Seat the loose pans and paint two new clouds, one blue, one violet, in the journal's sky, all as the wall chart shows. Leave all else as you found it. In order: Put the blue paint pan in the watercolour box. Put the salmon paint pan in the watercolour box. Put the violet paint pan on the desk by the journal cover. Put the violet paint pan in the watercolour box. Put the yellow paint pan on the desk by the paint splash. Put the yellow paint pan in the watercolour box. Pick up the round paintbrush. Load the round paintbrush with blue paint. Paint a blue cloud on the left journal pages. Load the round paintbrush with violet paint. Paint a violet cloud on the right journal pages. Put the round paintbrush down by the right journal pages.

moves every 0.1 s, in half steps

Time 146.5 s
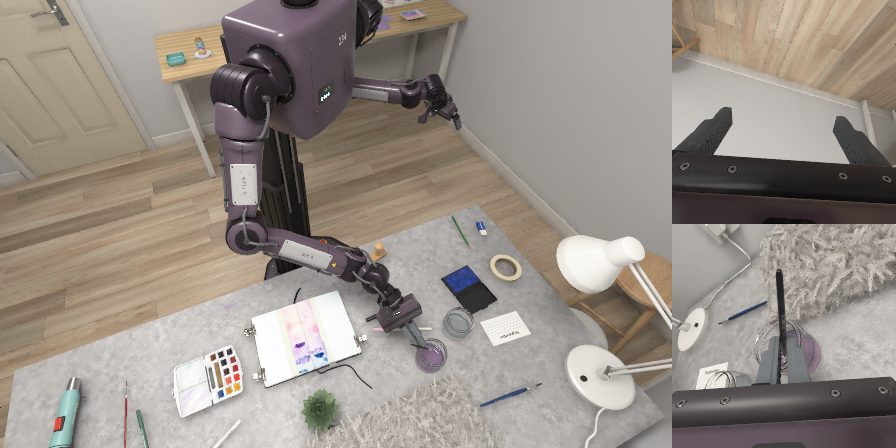C552 R554730326556554437419550471006e445660371 L602701531547582532439504579110e488659527

R518500465
R499500464
R481500508
R476496545
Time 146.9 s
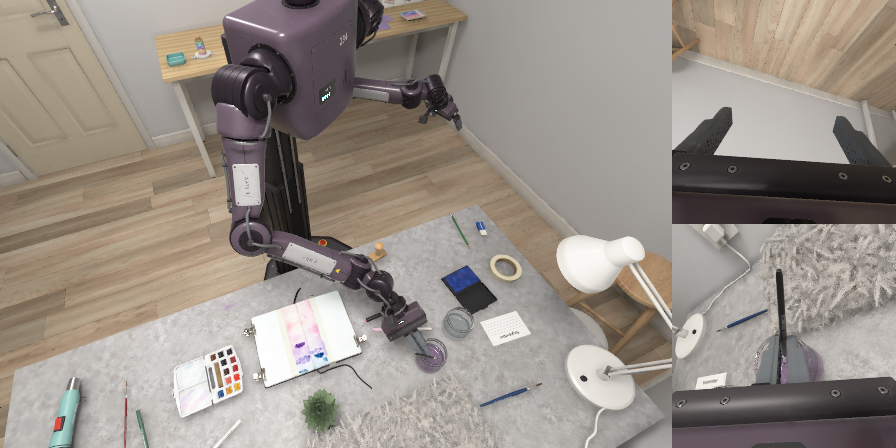C552 R555731322556555437418550471006e446659370 L603702531547582532439504579110e489659527

R490496528
R509498491
R513500482
hold
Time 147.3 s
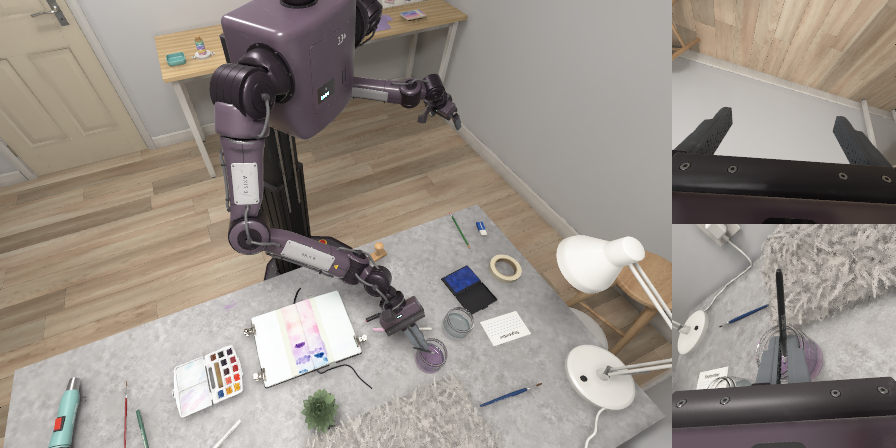C552 R555730324556554437418550471006e447660370 L602701531547582532439504579110e489659527

hold
hold
hold
hold
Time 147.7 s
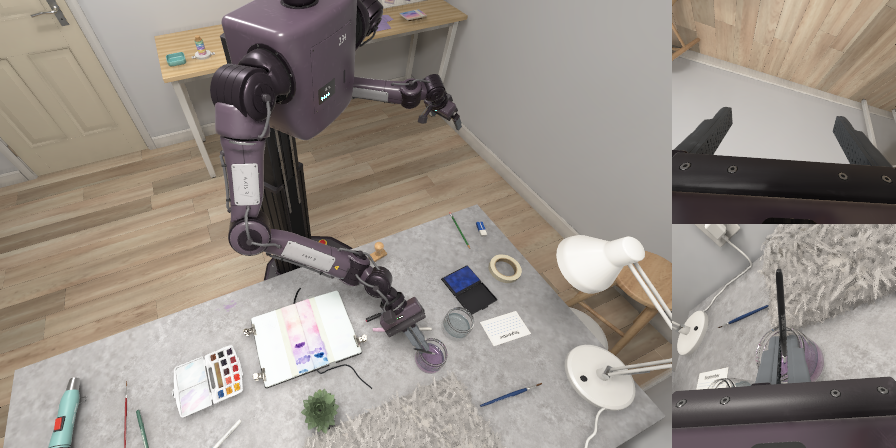C552 R555730324556554437418550471006e447660370 L602701531547582532439504579110e488659527

R498486501
R500470500
R498450501
R498432501
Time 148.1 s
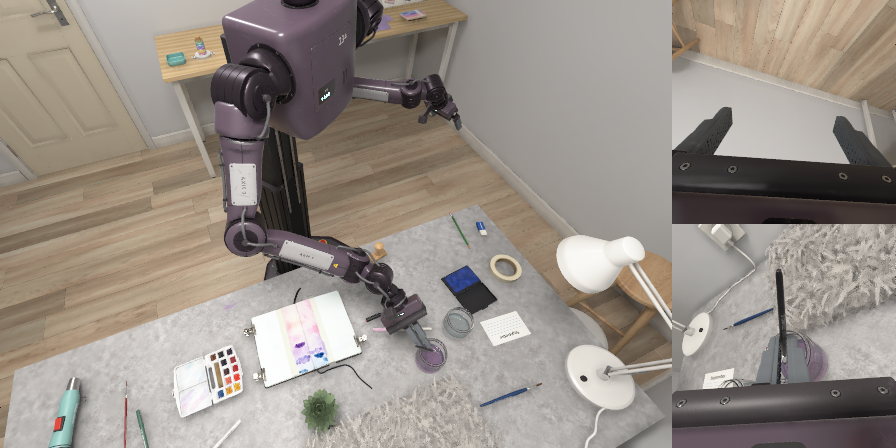C552 R555724324556554437418550471006e444658368 L603702531547582532439504579110e488659527

R502418504
R508418511
R530442529
R554470548
